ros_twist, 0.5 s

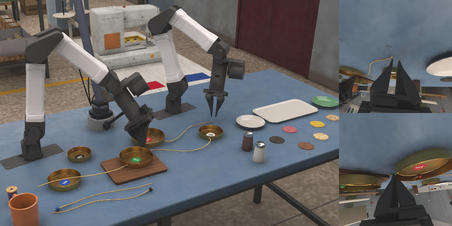R 234 26 18, 48 35 -80, -60 80 -1, 2. L 226 370 30, 24 -35 -91, 79 62 -3, 14. Camera 1367 -749 782, -71 56 -43, 61 79 1

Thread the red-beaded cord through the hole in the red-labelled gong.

right_twist: {linear: {x: 0.000, y: 0.000, z: 0.000}, angular: {x: 0.00, y: 0.00, z: 0.00}}
right_gripper: {position: 0.000}
left_twist: {linear: {x: 0.002, y: 0.009, z: 0.016}, angular: {x: 0.00, y: 0.00, z: -0.01}}
left_gripper: {position: 0.024}
